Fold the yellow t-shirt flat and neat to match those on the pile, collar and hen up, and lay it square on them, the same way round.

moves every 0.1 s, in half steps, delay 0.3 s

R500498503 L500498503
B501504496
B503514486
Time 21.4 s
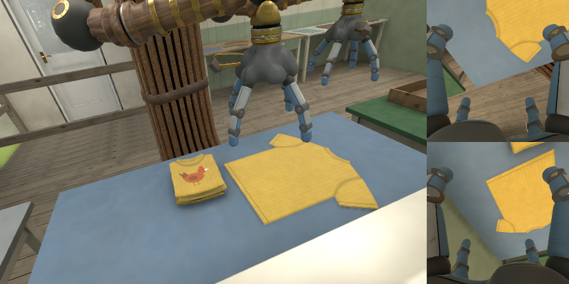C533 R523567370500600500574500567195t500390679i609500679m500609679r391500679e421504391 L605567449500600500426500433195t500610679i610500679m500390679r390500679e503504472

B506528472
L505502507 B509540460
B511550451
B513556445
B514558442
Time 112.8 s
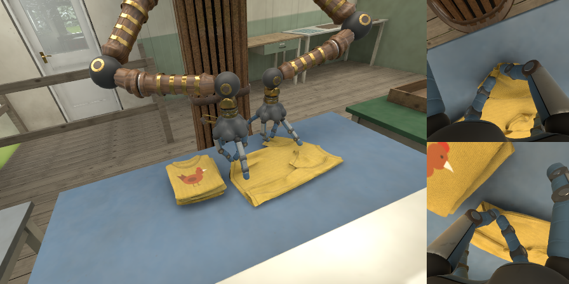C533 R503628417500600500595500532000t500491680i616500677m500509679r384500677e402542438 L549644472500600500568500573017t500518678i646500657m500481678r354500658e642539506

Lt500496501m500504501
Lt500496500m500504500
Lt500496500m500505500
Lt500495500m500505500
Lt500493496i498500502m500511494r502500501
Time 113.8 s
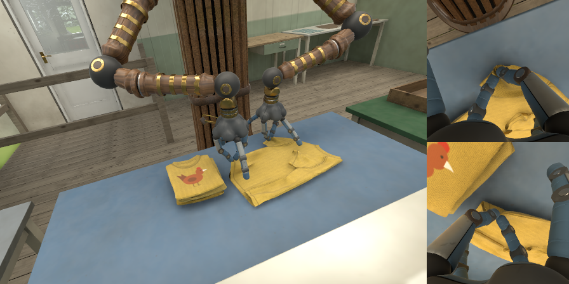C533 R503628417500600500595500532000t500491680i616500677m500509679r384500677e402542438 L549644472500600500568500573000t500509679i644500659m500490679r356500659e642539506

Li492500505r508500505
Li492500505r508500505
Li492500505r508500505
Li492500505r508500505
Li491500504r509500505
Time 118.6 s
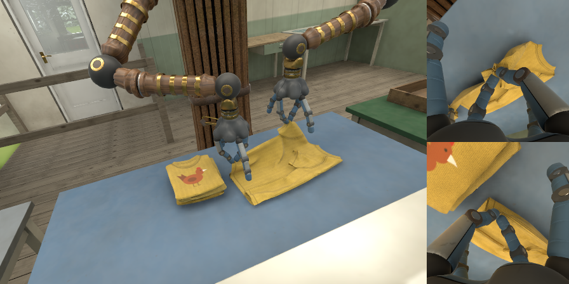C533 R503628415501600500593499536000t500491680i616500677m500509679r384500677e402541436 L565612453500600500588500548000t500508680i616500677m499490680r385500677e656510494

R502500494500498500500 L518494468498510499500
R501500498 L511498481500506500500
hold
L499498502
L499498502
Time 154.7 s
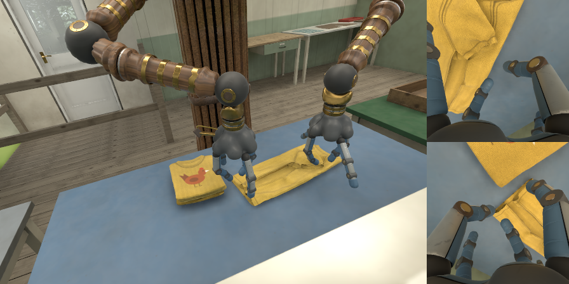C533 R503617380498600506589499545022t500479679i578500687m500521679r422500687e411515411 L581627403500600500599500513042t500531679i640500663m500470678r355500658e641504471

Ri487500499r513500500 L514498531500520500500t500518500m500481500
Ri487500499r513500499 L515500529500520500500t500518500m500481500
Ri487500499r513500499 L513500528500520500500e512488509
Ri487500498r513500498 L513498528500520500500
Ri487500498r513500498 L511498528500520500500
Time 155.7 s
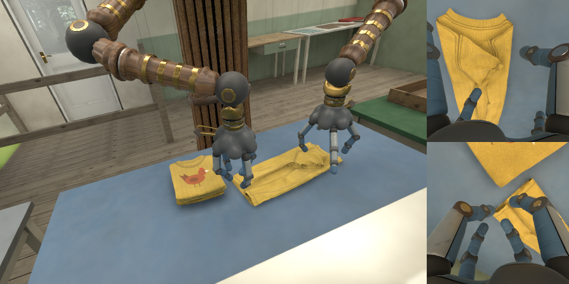C533 R503617380498600506589499545022t500479679i541500684m500521679r458500684e411515411 L588627417500600499597500475112t500566679i640500663m500434678r355500658e649499479

Ri488500495r512500495 L509500522500520500500
Ri489500495r511500495 L509500522500520500500
Ri489500495r511500495 L509500522500520500500e504486500
Ri489500494r511500494 L509498521500520500500
Ri489500494r511500494 L508498518500520500500
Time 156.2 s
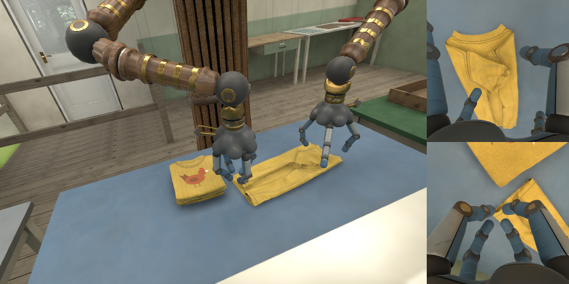C533 R503617380498600506589499545022t500479679i523500678m500521679r476500678e411515411 L591628424500600500590500456112t500566679i640500663m500434678r355500658e653496482

Ri490500494r510500494 L508500518500520500500
Ri490500493r510500493 L506500517500522500500
Ri490500493r510500493 L506500517500522500500e507506511
Ri490500493r510500493 L506502517500520500500e511520523
Ri490500493r510500493 L506502517500518500500e508518520
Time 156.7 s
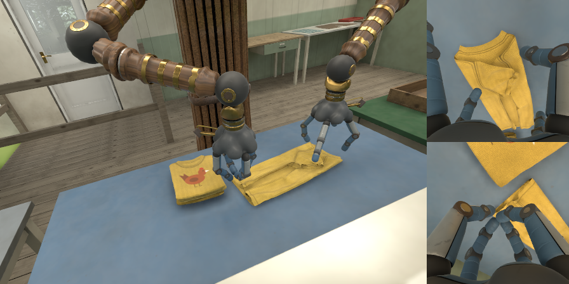C533 R503617380498600506589499545022t500479679i508500670m500521679r491500670e411515411 L593628428500600500579500439112t500566679i640500663m500434678r355500658e655492483

L505500515500518500500
L505502515500516500500
Ri490500493 L504506512500514500500
L504508512500512500500e500508504
L504508512500512500500e502518511
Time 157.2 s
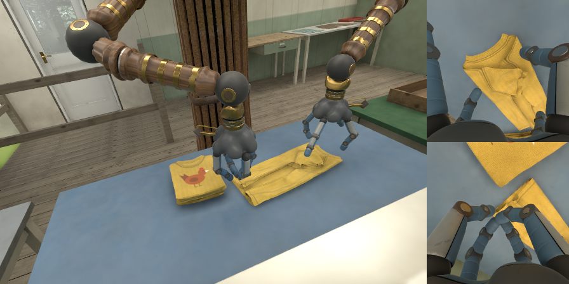C533 R503617380498600506589499545022t500480679i507500669m500521679r492500669e411515411 L595628432499600500567500425112t500566679i640500663m500434678r355500658e657494487

L504510512500514500500e503520514
L504512512500514500500e501522513
L505512510498512499500
L503512510498512499500
L501514509500514500500e496514500
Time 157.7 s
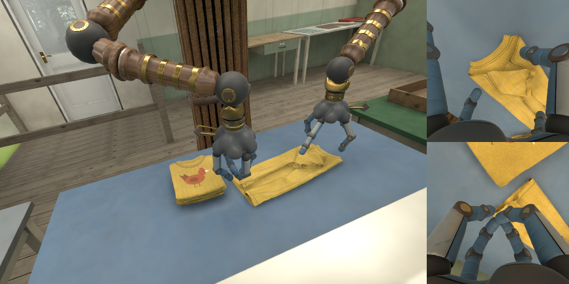C533 R503617380498600506589499545022t500480679i507500669m500521679r492500669e411515411 L596631435499600500555501417112t500566679i640500663m500434678r355500658e658497490

L502512507500514500500e497520508
L502508505e498514506
Le498506499
hold
hold
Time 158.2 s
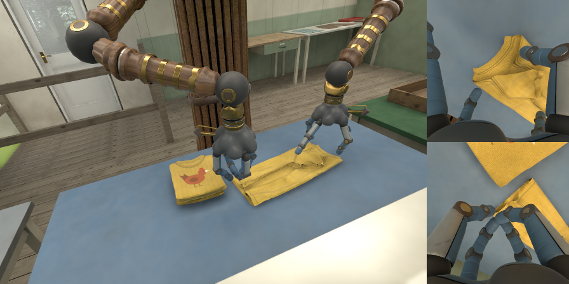C533 R503617380498600506589499545022t500480679i507500669m500521679r492500669e411515411 L597635437500600500546500411112t500566679i640500663m500434678r355500658e658500492

Ri495500499r502500501
Ri490500493r493500503 L499498502
Rr493500503
Ri490500493r489500506
Ri491500492r489500506
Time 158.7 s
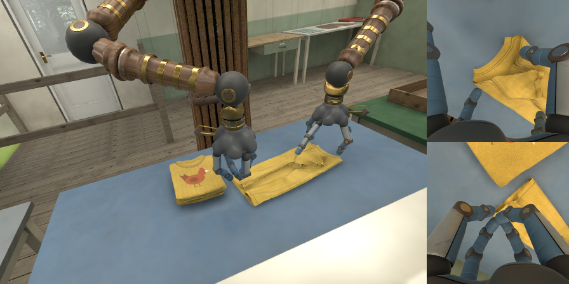C533 R503617380498600506589499545022t500480679i506500669m500521679r490500671e411515411 L597635437500600500546500411112t500566679i640500663m500434678r355500658e659500493

Ri491500492r489500505
Ri491500492r488500505
Ri492500491r488500504
Ri492500491r488500504
Ri492500491r488500504
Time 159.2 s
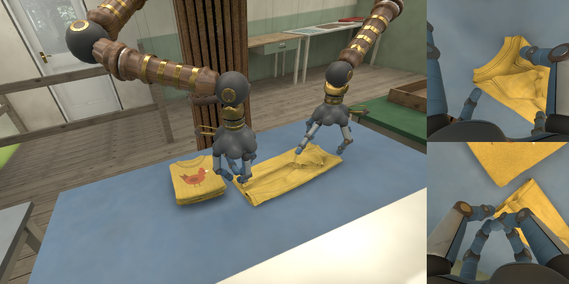C533 R503617380498600506589499545022t500480679i491500656m500521679r473500679e411515411 L597635437500600500546500411112t500566679i640500663m500434678r355500658e659500493

Ri493500491r488500503
Ri493500491r488500503
Ri494500490r487500502
Ri494500490r487500502 L499504502
Ri495500491r487500502 L497510501
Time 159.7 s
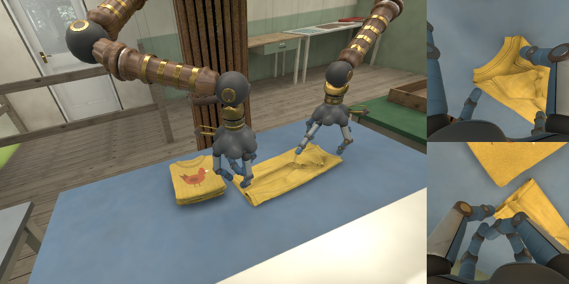C533 R503617380498600506589499545022t500479679i480500643m500521679r455500685e411515411 L597635437500600500546500411112t500566679i640500663m500434678r355500658e659500493

Ri497500493r487500501 L497512501
Ri498500494r487500501 L497514501
Ri499500495r487500500 L497516503
Ri500500496r487500500 L497518503
Ri500500496r487500499 L497516501
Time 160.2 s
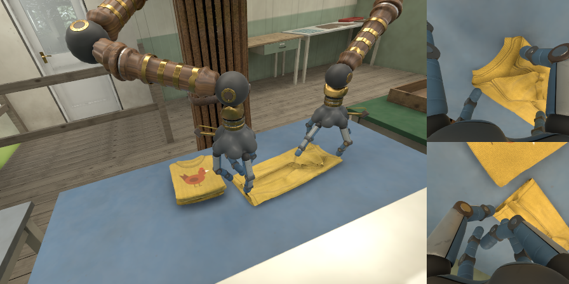C533 R503617380498600506589499545022t500479679i473500630m500521679r436500687e411515411 L597638437500600500546500411112t500566679i640500663m500434678r355500658e658502492

Ri500500496r487500499 L497516501
Ri500500496r487500498 L497514501e493518502
Ri500500496r487500498 L497510501e495524509
Ri500500496r487500497 L499504502e495518507
Ri500500496r487500497
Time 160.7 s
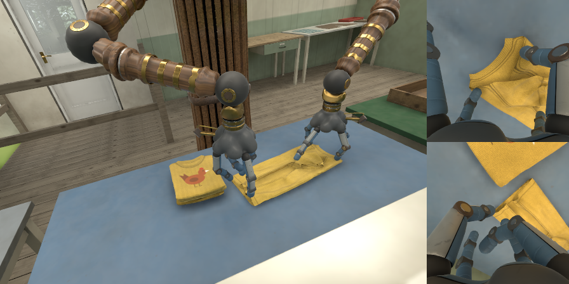C533 R503617380498600506589499545022t500479679i473500624m500521679r416500686e411515411 L596643437499600500546500411112t500566679i640500663m500434678r355500658e656506492

Ri501500496r487500497 Lm500500501
Ri501500496r487500496 L499500502
Ri501500496r488500496
Ri501500496r490500496 L503500503
Rr491500496 L507500505
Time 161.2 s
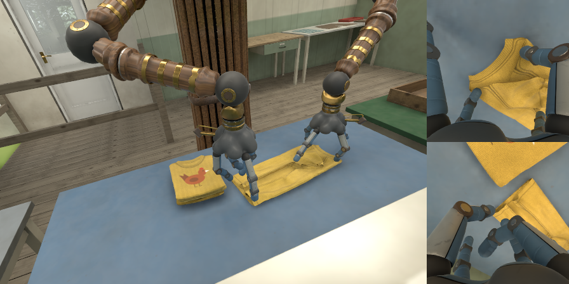C533 R503617380498600506589499545022t500479679i473500617m500521679r397500682e411515411 L596643436500600500546500411112t500566679i640500663m500434679r355500658e656508494

Rr492500496 L508500507
Rr492500496 L510500508
Rr492500496 L514500509
Rr493500496 L515500510
Rr493500496 L515500510m501500500
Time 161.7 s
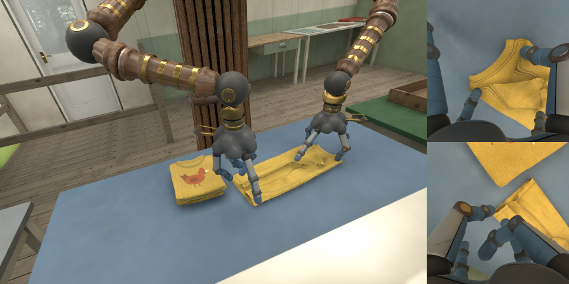C533 R503617380498600506589499545022t500479679i474500613m500521679r383500676e411515411 L598643437499600500546500411112t500566679i640500663m499434679r355500658e657508495

Rr494500496 L515500510
Rr494500496 L517500511
Rr494500496 L517500511e506510519
Rr493500495 L517500511e507518528
Rr494500495 L517500513e505520527
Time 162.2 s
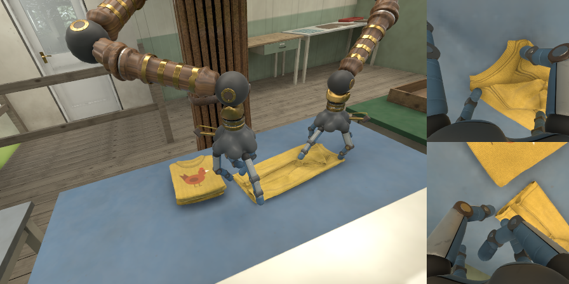C533 R503617380498600506589499545022t500479679i474500613m500521679r373500670e411515411 L602643440499600500546500411112t500566679i640500663m499435679r355500658e659506498

Rr494500495 L515500510e505512521
Rr493500494 L514500507m502499500e504504512
L514500507
L514500509
L512500509
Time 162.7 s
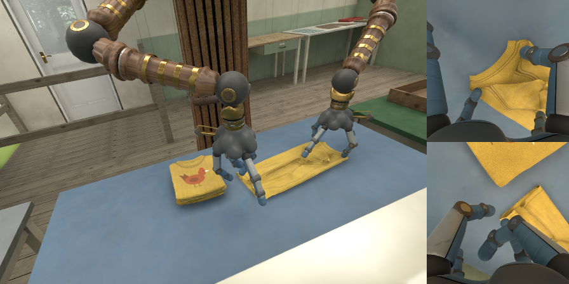C533 R503617380498600506589499545022t500479679i474500613m500521679r365500664e411515411 L606643442499600500546500411112t500566679i640500663m499435679r355500658e661509504

L510500508
hold
L501500503
hold
hold
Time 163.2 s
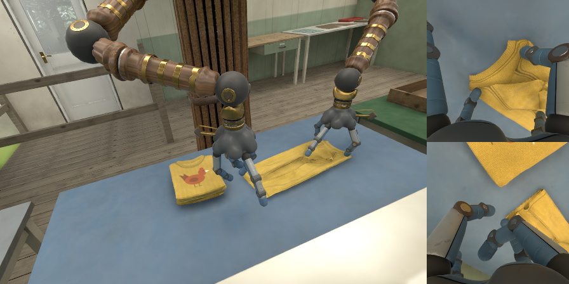C533 R503617380498600506589499545022t500479679i474500613m500521679r361500661e411515411 L610643443499600500546500411112t500566679i640500663m500434679r355500658e662508507

L499486502
L499472502m500501500
L499466502500498500500m499500500
L499468502500496500500
L497470501
L496472500500496500500
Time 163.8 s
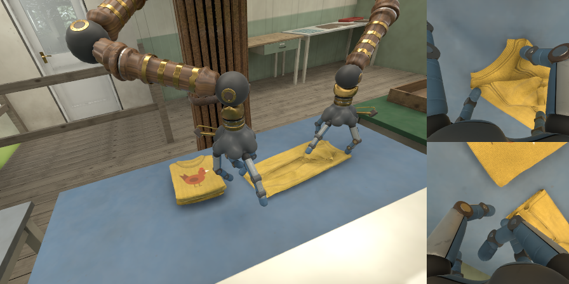C533 R503617380498600506589499545022t500479679i474500613m500521679r361500661e411515411 L610639444500600500547500412112t500566679i640500663m501434679r355500658e664505507

L496476500500492500500
L496480500500486500500
L490480498500478500500
L482480497500472500500
L475482497500472500500
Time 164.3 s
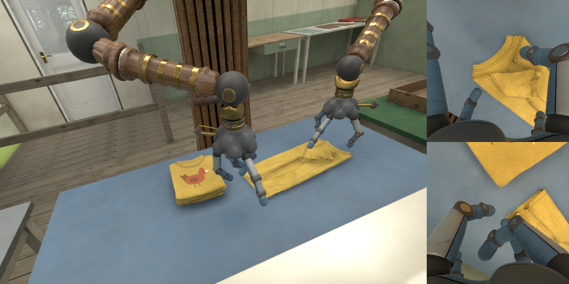C533 R503617380498600506589499545022t500479679i474500613m500521679r361500661e411515411 L609632443500600500551500414112t500566679i640500663m500434679r355500658e665502508

L468484495500472500500
L462484492500472500500
L457484490500472500500
L450486490500470500500
L446488491500470500500
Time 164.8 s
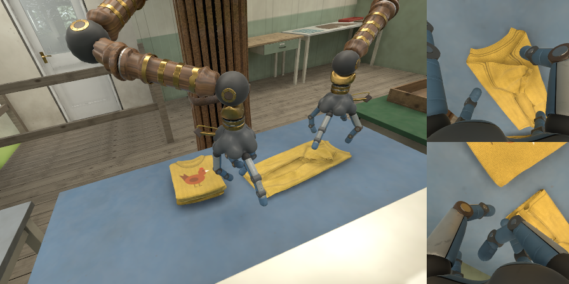C533 R503617380498600506589499545022t500479679i474500613m500521679r361500661e411515411 L603628442499600500572500430112t500566679i640500663m500434679r355500658e665505510

L442488489500472500500
L438490488500472500500
L434492488500472500500
L437494487500474500500
L460496494500484500500
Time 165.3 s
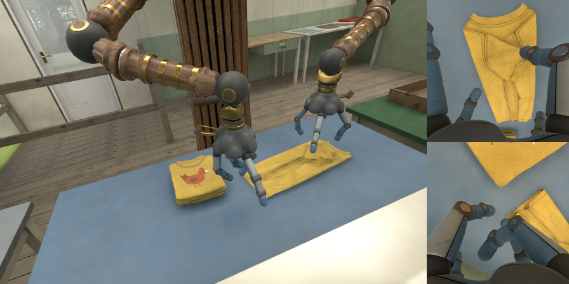C533 R503617380498600506589499545022t500479679i474500613m500521679r361500661e411515411 L587624438500600500590500456112t500566679i640500663m500434679r355500658e658515505

hold
hold
hold
hold
Lt500487500i504500496m500509500r498500498
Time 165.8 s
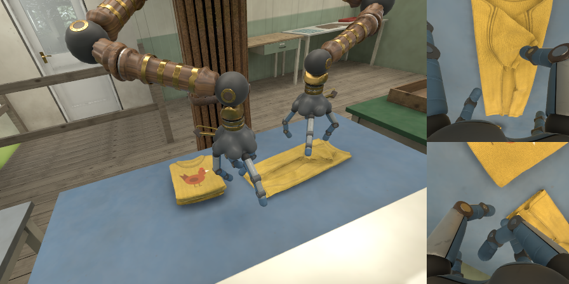C533 R503617380498600506589499545022t500479679i474500613m500521679r361500661e411515411 L578623436500600500595500468112t500566679i640500663m500434679r355500658e654520501

Lt500494503m500505502r508500506
Lt500494503m500505502r510500508
Lt500494503i504500496m500505502r511500508
Lt500491502i504500496m500505502r511500508
Lt500490501m500505502r511500507
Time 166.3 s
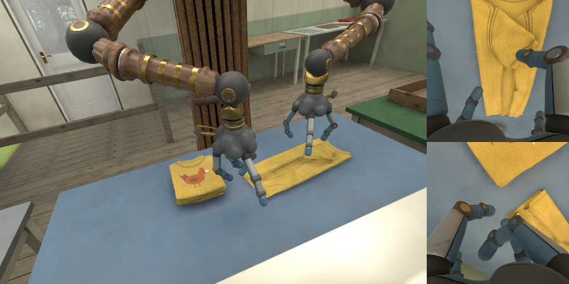C533 R503617380498600506589499545022t500479679i474500613m500521679r361500661e411515411 L578623436500600500595500468100t500559681i639500664m500439680r360500662e654520501

Lt500488500i504500497m500505502r511500507
Lt500486498m500506501r512500507
Lt500486498m500507500r512500506
Lt500486497i504500497m500508499r512500506
Lt500488497i504500496m500508499r512500505
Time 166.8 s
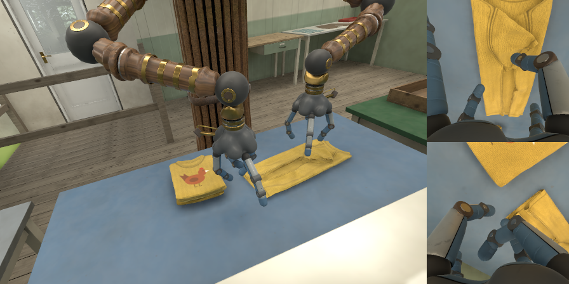C533 R503617380498600506589499545022t500479679i474500613m500521679r361500661e411515411 L578623436500600500595500468079t500544683i639500664m500445683r374500672e654520501

Lt500492498m500508499r512500505
L499498502i504500496m500508499r512500504
R495498502 L496498500i504500496m500508499r513500504 B500501501
R489498502 L492500497i504500496m500508499r513500504 B500501503
R484498503500502500500e496494499 L489500496500502500500m500508499r513500503 B500501505
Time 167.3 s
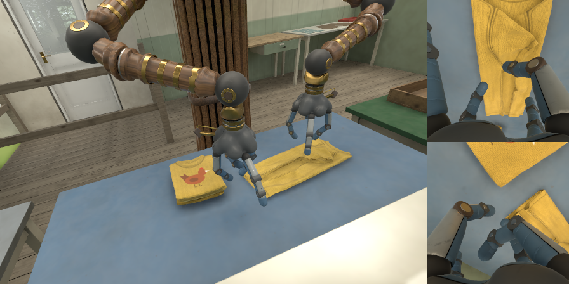C533 R503617380498600506589499545022t500479679i474500613m500521679r361500661e411515411 L578623436500600500595500468049t500525679i641500662m500457682r392500680e654520501

R480498501500504500500 L485498494500504500500i504500496m500508499r513500503 B501502507
R474498501500504500500 L479498492500504500500i504500496m500508498r513500502 B501503509
R470498501500504500500 L476500489500504500500i504500496m500508498r513500502e485500473 B501504511
R463498501499504502500 L473498487500504500500i504500496r513500501e482500469 B501504512
R458498502499506502500 L468498487498506499500i504500496r513500501e480502468 B501505514
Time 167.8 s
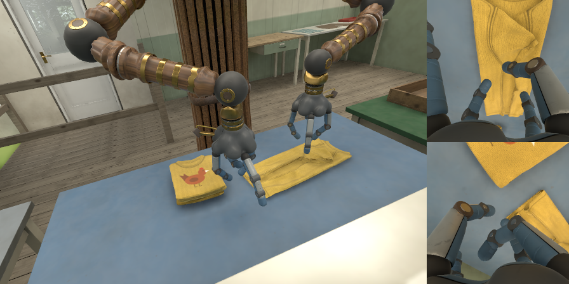C533 R503617380498600506589499545022t500479679i474500613m500521679r361500661e411514411 L578623436500600500595500467036t500525679i640500663m500469681r412500685e653521501

R454498502500508500500 L465500485498506499500i504500497r513500500 B501506516
R449498502500508500500 L463498484500508500500r513500500 B501506517
R445498500500506500500 L460498482499508502500r513500499 B501506518
R443498500500506500500 L456500480499508502500i504500496r513500499 B502506520
R439498502500508500500 L455498478500508500500i504500496r513500499 B502507521
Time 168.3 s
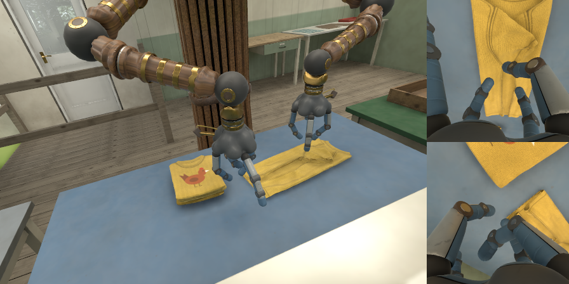C533 R503617380498600506589499545022t500479679i474500613m500521679r361500661e411513411 L578623436500600500595500468030t500525679i639500664m500475679r431500687e653521501

R436498502502510501500e458490522 L453498479500508500500r513500498 B502507521
R434498502502510501500e457488523 L452500480498508499500i504500496r512500498 B501508522
R433498502499508502500e454490525 L451498478498510499500r512500497 B502508523
R432498503499508502500e455492527 L448498478499510502500i504500496r512500497 B502508524
R431498503500510500500e453490528 L449498477499510502500i504500496r512500497 B502508524
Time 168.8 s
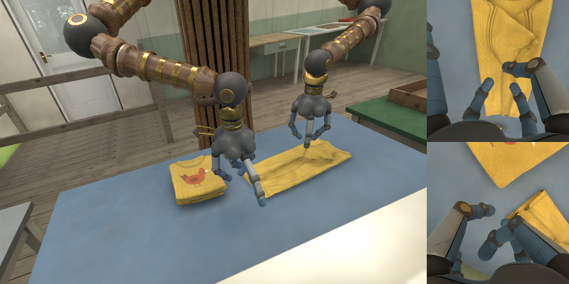C533 R502617380498600507589498545022t500479679i474500613m500521679r361500661e412511411 L578623436500600500595500468030t500525679i640500662m500475679r453500684e652523503

R429498501500510500500 L449498476500510500500i504500496r512500496 B501508524
R430498503500510500500 L448500477500510500500i504500496r512500496 B502508523
R431498502500510500500 L448498477497508501500i504500497r512500495 B502508523
R431498501502510501500 L450498478497508501500r511500495 B502508523
R436498501500508503500 L452500478499510502500r511500495 B501507523
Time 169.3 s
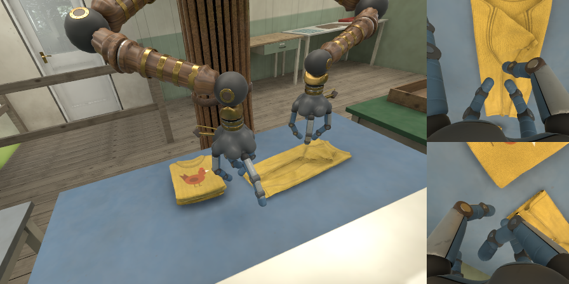C533 R503617380498600506589499545022t500479679i474500613m500521679r361500661e413508412 L578623436500600501594500467030t500525679i638500664m500475679r470500679e650525505

R439498502499508502500 L454498478500508500500i504500496r511500494e465496459 B501507522
R439498504500508500500 L455498480500508500500i504500496r511500494e466494459 B502507521
R439498503500508500500 L457498481497508500500r510500494 B502507520
R445498501500508500500 L460498483497508500500i504500496r510500493 B501506519
R452496501500506500500 L463498485500506500500r510500493 B501506517
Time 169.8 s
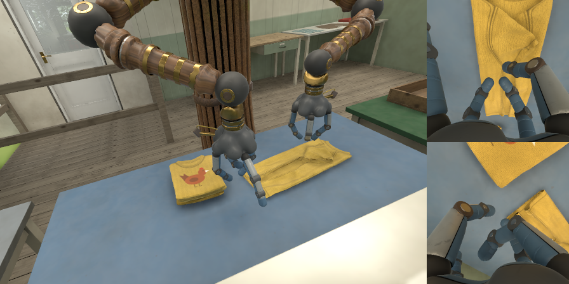C533 R503617380498600506589499545022t500479679i474500613m500521679r361500661e416505414 L578623436500600501595500468030t500525679i641500662m500475679r487500671e648525507

R455496503500506500500 L467498487500506500500i504500496r509500493 B501506515
R458498502500506500500 L471498487500506500500i504500496r509500492 B501505514
R463498502500506500500 L474498490499506501500i504500496r509500492 B501504513
R469498501 L476498491i504500496r509500492 B501503511
R475500501499504501500 L481500491499502499500i504500497r508500492 B501503509
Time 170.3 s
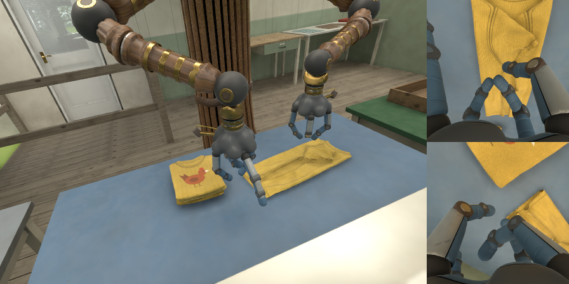C533 R503617381498600506589499545022t500479679i474500613m500521679r361500661e418503416 L578623436500600501595500468030t500525679i639500663m500475679r500500662e647525509

R480498503 L486498495499502499500r508500491 B501502507
R486498503500502500500 L490498499500502500500r507500491 B500502505
R492496503 L493498501i504500496r507500491
Li504500496r507500491
R499498501 Lr506500491
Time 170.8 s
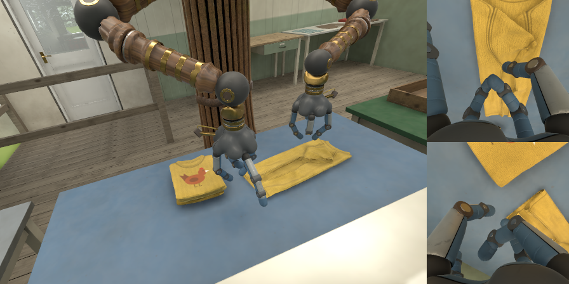C533 R503617380498600506589499545022t500479679i474500613m500521679r361500661e420502418 L579623436500600500595500468030t500525679i641500662m500475679r514500648e646525511

Li504500496r506500490
Lr506500490
Li504500496r505500490
L500498503i504500496r504500491
Li504500496r502500493
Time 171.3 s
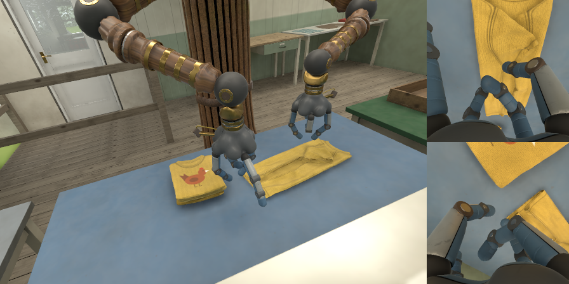C533 R503617380498600506589499545022t500479679i474500613m500521679r361500661e420502418 L578623436500600500595500468030t500525679i640500663m500475679r523500634e645525511

Li504500496r501500494
Li504500497r500500495
Lr500500496
Rt500498499m500504500 Lr500500496
Li504500496r500500496
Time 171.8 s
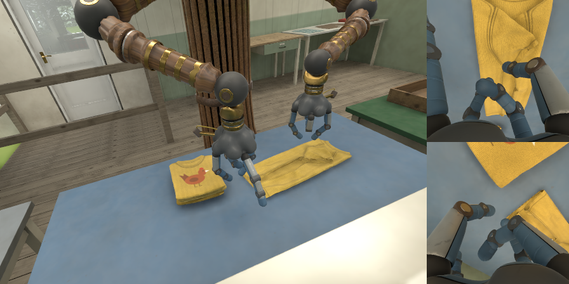C533 R503617380498600506589499545022t500479679i474500613m500521679r361500661e420502418 L578623436500600500595500468030t500525679i638500664m500475679r527500623e645525511

Rt500499499 Li504500496r500500496
Rt500501498 Lr500500496
Li504500496r499500496
Lr499500496
Li504500496
Li504500496
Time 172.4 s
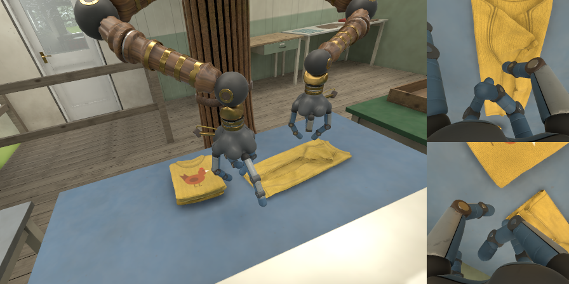C533 R503617380498600506589499545027t500479677i474500613m500525679r361500661e420502418 L578623436500600500595500468030t500525679i641500662m500475679r527500616e645525511

Lt500499499i504500496
Lt500498498i504500496
Lt500497498i504500497
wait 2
R514498503 L469498494500492500500i504500496
R528498503 L439498487497484500500i504500496
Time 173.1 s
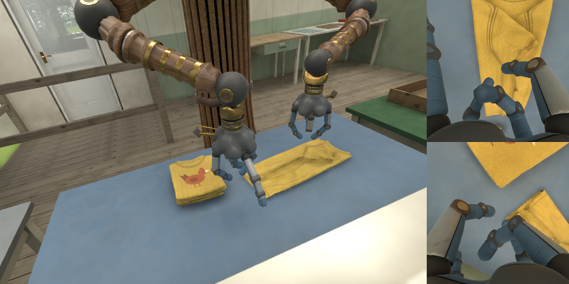C533 R503617380498600506589499545026t500479676i474500613m500525679r361500661e420502418 L578623436500600500595500468027t500522677i639500664m500475679r526500613e645525511

R533500501t500500501 L428500484497482500500
R531500500 L432500486499482499500i504500496
R531502503 L435498486497480500500
R530502504t500499500 L436498487497480500500i504500496e451506470
R530502504 L439498487497482500500i504500496e451504470
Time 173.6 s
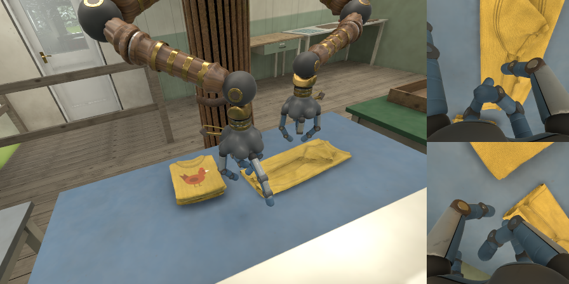C533 R508617380498600506589499545026t500479676i474500613m500525679r361500661e423503416 L566623433500600500598500479027t500522677i641500662m500475679r526500613e638528507

R527502501 L442500487497482500500i504500496e451506476
R527502501 L443500489497482500500i504500496e452506477
R525504503t500501500 L448500490497482500500i504500497
R523506503497502500500 L451500490497482500500
R521506504 L452500489497482500500
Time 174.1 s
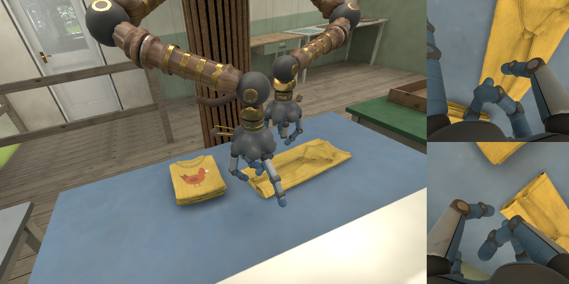C533 R517619380498600506589499545027t500478677i474500613m500525679r361500661e430506411 L547624428501600498600499499027t500522677i638500664m500475679r526500613e622530498

R523506506 L453500490496480501500i504500496
R520506506 L456500490496480501500i504500496
R518508504 L459502490496482499500
R517508506 L462502490496482499500i504500496
R516508507 L465502490497482500500
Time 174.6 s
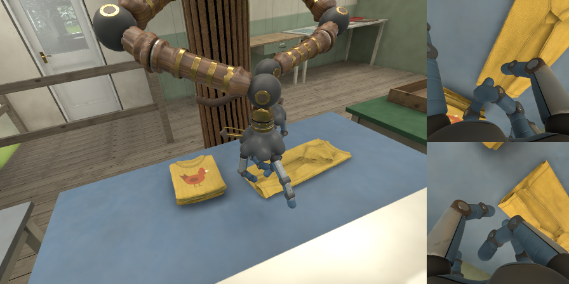C533 R523621380498600505590499544026t500479677i474500613m500525679r361500661e434509409 L534624424501600496598500517027t500522677i641500662m500475679r526500613e610532494

R516508507 L469502491497482500500i504500496
R514510508 L470502493497482500500i504500496e465494487
R511510508 L473502493497482500500i504500496
R511512508 L476502493497486500500i504500496
R510512510 L476506493499488501500i504500497
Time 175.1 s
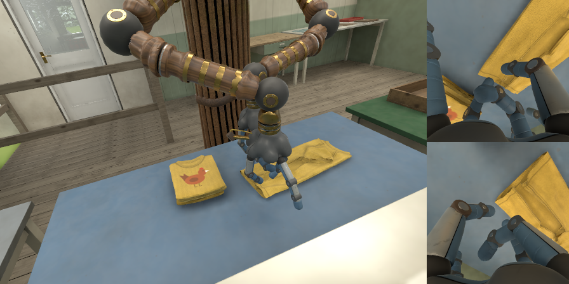C533 R528624381498600505590499544026t500479677i474500613m500525679r361500661e438512408 L525625421503600495594499534027t500522677i639500664m500475679r526500613e600532491

R508516508 L479512493
R508522508 L480520494499496501500
R508526508 L484526496i504500496
R507528507 L487530496500498500500i504500496
R507532507 L487534496500498500500
